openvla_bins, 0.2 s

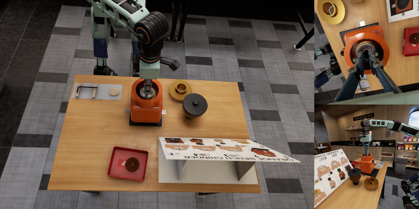R -36 -64 747, -8 46 88, 2 89 -46, 13. Base. Camera 850, 8 -46 -89

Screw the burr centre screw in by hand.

128 128 128 128 128 127 0 128 128 128
